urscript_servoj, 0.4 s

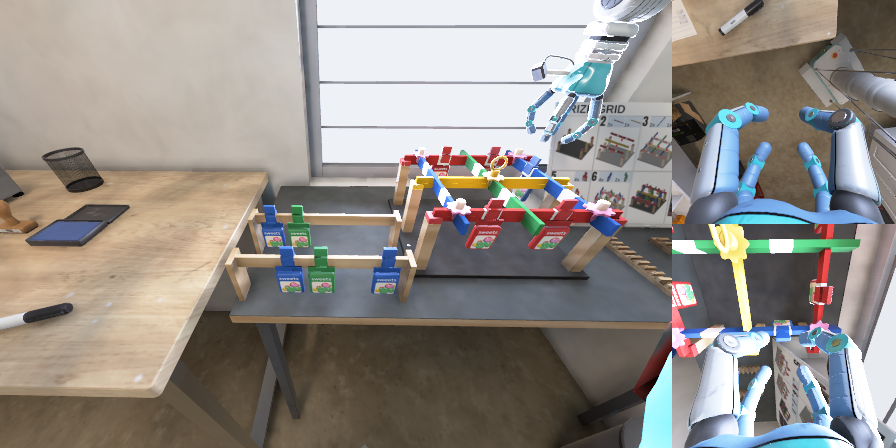R joints 67 98 -102 69 -58 59 -127, 351 -704 980, 6 2 -100, 20 -98 -1, 48, tips 0 -30 123, 30 0 123, 0 31 123, -31 0 123. L joints 84 78 -78 126 -81 82 -22, 366 283 1082, 0 0 -100, 6 -100 0, 48, tips 0 31 123, 31 0 123, 0 -31 123, -31 0 123. Torso joints 534. Base. Head -32 38. Camera 149 -46 1140, 67 -42 -62, -53 -85 0
servoj([1.1721, 1.7081, -1.7848, 1.2103, -1.0187, 1.0290, -2.2104]) # right
rq_move(159) # right
set_thumb([0.000, -0.030, 0.123]) # right
set_index([0.030, 0.000, 0.123]) # right
set_middle([0.000, 0.031, 0.123]) # right
set_ring([-0.031, 0.000, 0.123]) # right
servoj([1.4666, 1.3662, -1.3562, 2.2004, -1.4191, 1.4259, -0.3794]) # left
rq_move(157) # left
set_thumb([0.000, 0.031, 0.123]) # left
set_index([0.031, 0.000, 0.123]) # left
set_middle([0.000, -0.031, 0.123]) # left
set_ring([-0.031, 0.000, 0.123]) # left
set_torso([0.534])
set_base([0.000, 0.000, 0.0000])
set_head([-0.5570, 0.6632])

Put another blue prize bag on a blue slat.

servoj([1.2819, 1.8316, -1.7373, 1.5962, -1.2337, 1.0659, -1.5734]) # right
rq_move(158) # right
servoj([1.4664, 1.3657, -1.3562, 2.1994, -1.4192, 1.4258, -0.3800]) # left
rq_move(158) # left
set_index([0.031, 0.000, 0.124]) # left
